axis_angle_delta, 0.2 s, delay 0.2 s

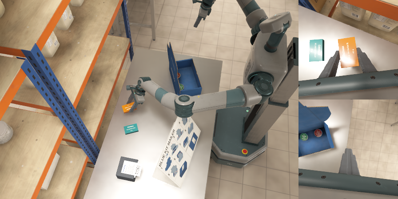R 497 -270 322, 26 0 -97, 0 -100 0, 0. L 830 318 73, 39 25 -88, 54 -84 0, 53. Base. Camera 419 1122 1626, 16 -49 -86, -97 -24 -5

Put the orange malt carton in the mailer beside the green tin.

right position: 0.0 0.0 0.0; rotation: 0.94 -0.32 -0.14 0.1
left position: -5.2 -4.3 11.2; rotation: -0.10 0.13 0.99 11.4; gripper: 4.3
base: 0.0 0.0 0.0
